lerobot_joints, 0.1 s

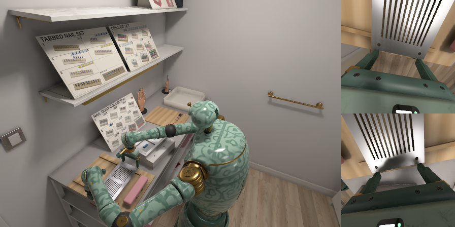R joints 82 -15 -63 55 98 -126 14, 542 107 35, 0 2 -100, 100 3 0, 100. L joints 82 63 -70 92 116 -110 -25, 533 397 36, 0 -1 -100, -100 -3 0, 100. Torso joints 221. Base. Camera 12 754 971, 33 -77 -55, -90 -43 7
{"right_j1.pos": 81.6, "right_j2.pos": -15.1, "right_j3.pos": -63.4, "right_j4.pos": 55.0, "right_j5.pos": 98.1, "right_j6.pos": -125.7, "right_j7.pos": 13.9, "right_grip.pos": 91, "left_j1.pos": 81.7, "left_j2.pos": 62.6, "left_j3.pos": -69.9, "left_j4.pos": 92.0, "left_j5.pos": 116.3, "left_j6.pos": -110.5, "left_j7.pos": -25.1, "left_grip.pos": 91, "t1.pos": 221.3, "forward.pos": 0.0, "left.pos": 0.0, "turn_left.pos": 0.0}

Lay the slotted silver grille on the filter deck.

{"right_j1.pos": 83.6, "right_j2.pos": -14.5, "right_j3.pos": -62.5, "right_j4.pos": 57.4, "right_j5.pos": 102.3, "right_j6.pos": -128.5, "right_j7.pos": 17.2, "right_grip.pos": 91, "left_j1.pos": 84.5, "left_j2.pos": 62.4, "left_j3.pos": -69.9, "left_j4.pos": 93.0, "left_j5.pos": 120.3, "left_j6.pos": -113.4, "left_j7.pos": -22.4, "left_grip.pos": 91, "t1.pos": 221.6, "forward.pos": 0.0, "left.pos": 0.1, "turn_left.pos": 0.0}
